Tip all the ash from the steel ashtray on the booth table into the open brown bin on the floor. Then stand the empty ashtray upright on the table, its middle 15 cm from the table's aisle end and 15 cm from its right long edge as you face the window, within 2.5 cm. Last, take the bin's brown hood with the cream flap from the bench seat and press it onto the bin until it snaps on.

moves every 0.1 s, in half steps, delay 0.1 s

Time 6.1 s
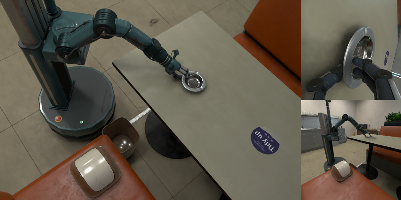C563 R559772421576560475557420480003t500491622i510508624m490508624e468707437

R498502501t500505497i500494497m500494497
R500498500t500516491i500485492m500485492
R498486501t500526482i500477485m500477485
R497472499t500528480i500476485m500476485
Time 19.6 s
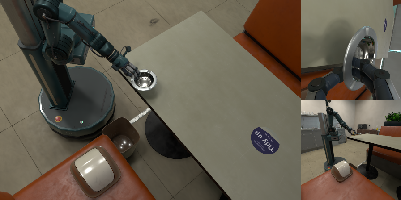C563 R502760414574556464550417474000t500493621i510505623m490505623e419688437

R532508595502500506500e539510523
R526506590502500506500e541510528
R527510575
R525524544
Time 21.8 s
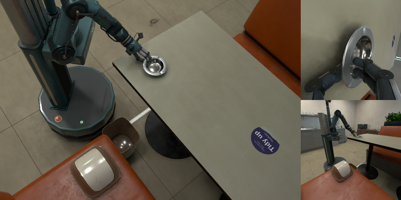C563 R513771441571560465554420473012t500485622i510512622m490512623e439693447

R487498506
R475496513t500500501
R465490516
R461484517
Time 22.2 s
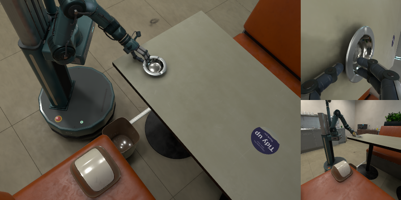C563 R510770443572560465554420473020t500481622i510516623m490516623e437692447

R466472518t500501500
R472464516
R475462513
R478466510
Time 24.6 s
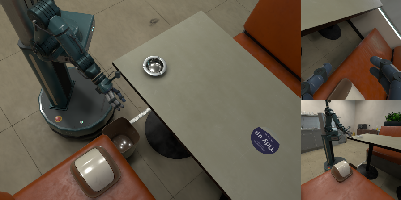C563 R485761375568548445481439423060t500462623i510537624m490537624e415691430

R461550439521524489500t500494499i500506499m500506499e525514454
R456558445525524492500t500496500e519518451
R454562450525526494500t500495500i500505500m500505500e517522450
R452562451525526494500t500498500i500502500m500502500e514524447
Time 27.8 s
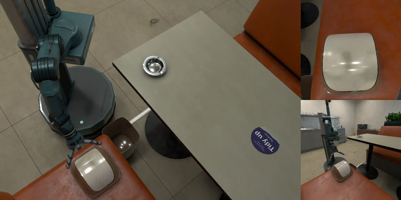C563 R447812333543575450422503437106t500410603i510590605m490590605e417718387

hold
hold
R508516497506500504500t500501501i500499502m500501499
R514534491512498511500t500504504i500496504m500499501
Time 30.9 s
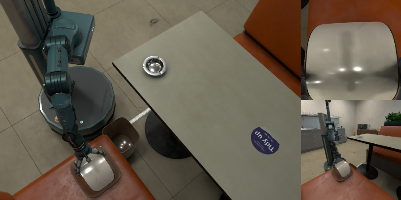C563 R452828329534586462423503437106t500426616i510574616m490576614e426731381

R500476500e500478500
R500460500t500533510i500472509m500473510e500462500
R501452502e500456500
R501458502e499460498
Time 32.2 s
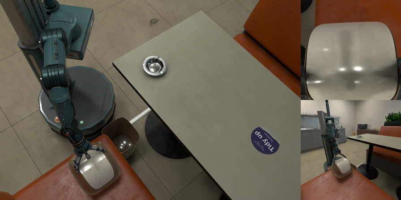C563 R454817331533586462422503437106t500426616i510573617m490575615e426720382

R523498562501498497500
R529496573
R533496580501500497500t500532510m500471511
R534496583501500497500
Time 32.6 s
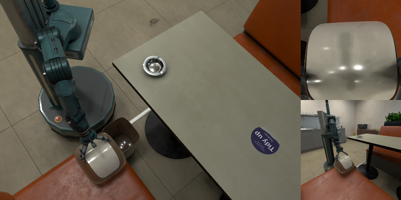C563 R459816344535586463423504437106t500426616i510573617m490575615e429716386

R534498583501500497500e547482520
R534498583501500497500e551486521
R534496583501500497500e548486530
R534496583501500497500
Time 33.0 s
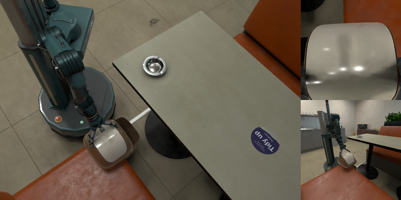C563 R467816363537586463423506437106t500426616i510573617m490575615e439711392

R534496583501498497500
R534496581503498497500
R536496581503500495500
R534498583e560500558
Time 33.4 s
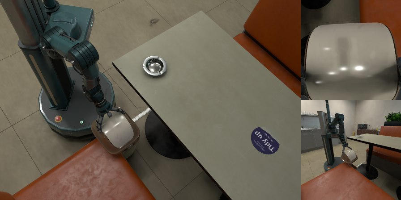C563 R476815383539585465423509437106t500426616i510573617m490575615e454710403

R534502581e558506567
R529520575501498497500e563526555
R526542563
R515564539
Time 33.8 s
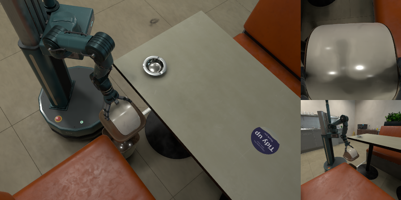C563 R482819398540585465424510436106t500426616i510573617m490575615e465712413

R505578515t500531510i500473509m500470510
R499586504
R498586501
R498586501
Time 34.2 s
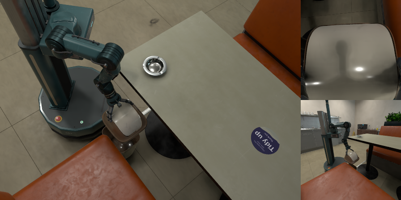C563 R483839401540585465424511436106t500425615i510572617m490574615e474736415

R498584501
R493584498497500503500
R490580495496500506500
R487570494494500506500
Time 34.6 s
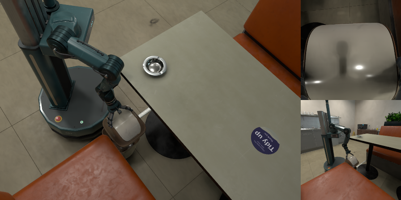C563 R482857400539585464424508436106t500425615i510572617m490574615e473750415

R487558492492500509500
R489544493494500508500
R492530496
R496514499498500501500
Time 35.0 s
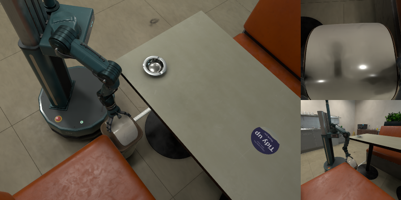C563 R480869399534585461423501436106t500425615i510572617m490574615e470763417

R498502501498500501500
hold
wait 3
R498498501
R496498501
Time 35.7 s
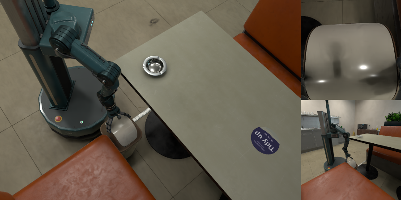C563 R480870398534585460423501436106t500425615i510572617m490574615e470765417

hold
hold
hold
hold
R500510494503502501500
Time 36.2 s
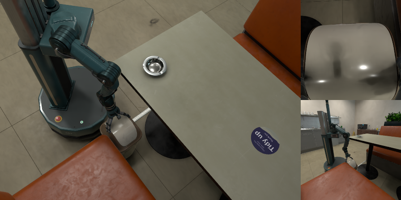C563 R479870398534585460423501436106t500425615i510572617m490574615e469765417

R501522489505502503500i500475509m500470511
R498524494
R499520498
R498518501
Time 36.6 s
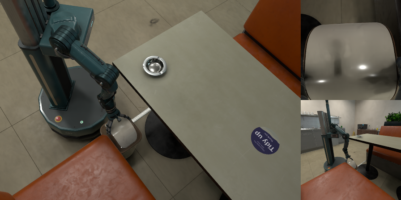C563 R480875397533586462423501437106t500425615i510572617m490574616e466769416

R498518501502502499500
R498516501
R498514501500500500500
R501512502
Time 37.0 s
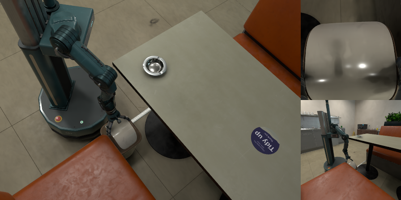C563 R479879397532587462422501437106t500425615i510572617m490574616e465772417

R501514502
R500518500
R498520501t500538512i500474509m500476509
R498520501
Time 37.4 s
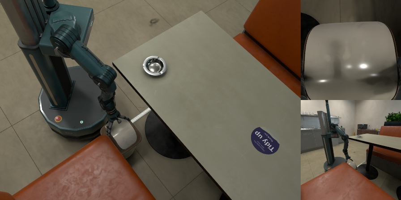C563 R480879397532586461422500437106t500425615i510573617m490575615e464773417

R498520501
hold
hold
R498512501
R498504501
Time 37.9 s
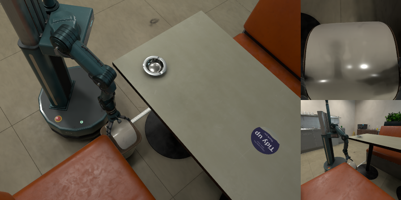C563 R480879397533586461422501437106t500426616i510574616m490576614e465773417

R497498499
R497494499
R498494501
R498492501
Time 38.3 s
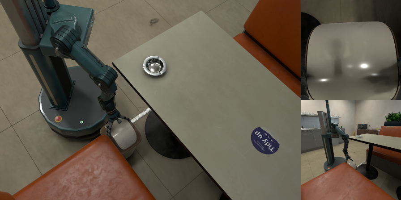C563 R480879397532587462422502437106t500427616i510574616m490576614e465772416

hold
hold
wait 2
R501500502
R499504503
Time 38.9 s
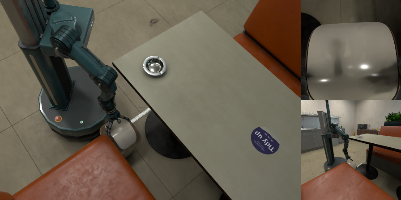C563 R480878397532587462422502437106t500427616i510574616m490576614e465772416

R498506501
R500508500t500526509i500479508m500481508
Rt500509504i500493503m500494503
Rt500499500i500501500m500501500
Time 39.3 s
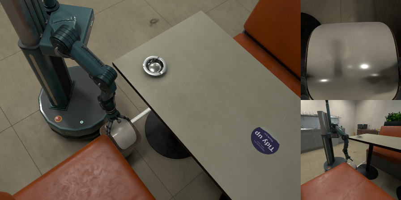C563 R479879397533587462422501437106t500427616i510574616m490577614e465772417

Rt500498499i500502499m500502499
Rt500498498i500503498m500503498
Rt500498498i500503497m500504498
Rt500490491i500509493m500510492
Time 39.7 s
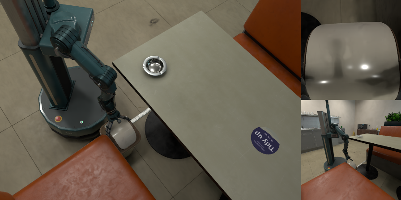C563 R480879397533587462422502437106t500423614i510577614m490580612e464773417

Ri500506496m500507495
Rt500494495i500503498m500502498
Rt500499500m500499501
R500496500t500502502m500497502
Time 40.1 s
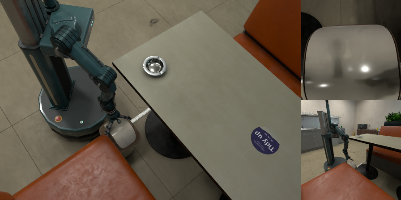C563 R480879397533587462422502437106t500415607i510583610m490585608e464773417

R498478501
R497456503e517458494
R497436505e523440494
R494424506e527430493
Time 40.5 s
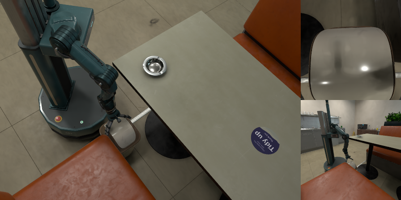C563 R479874397533587462422502437106t500416608i510582610m490582610e466768416

R492420509e526428495
R491422510e521430499
R492434509e512440504
R494448508e510454505
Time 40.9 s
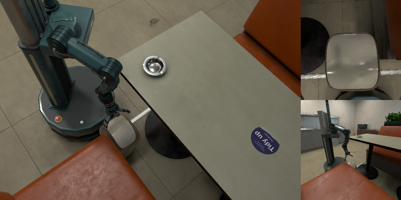C563 R478856399533587462422502437106t500417608i510582610m490582611e472749415

R497470505
hold
R500498500
hold
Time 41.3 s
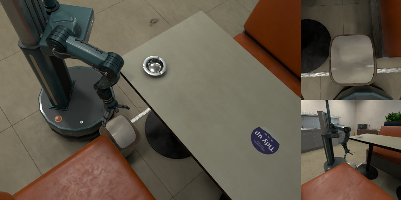C563 R477850400533587462422502437106t500417608i510582610m490582611e473746415

hold
hold
hold
hold
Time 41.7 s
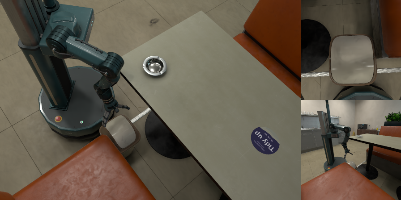C563 R477850400532587462422502437106t500417608i510582610m490582611e473746415

hold
hold
hold
hold
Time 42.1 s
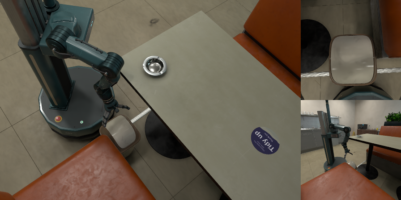C563 R477850400532587462422502437106t500417608i510582610m490582611e473746415

done
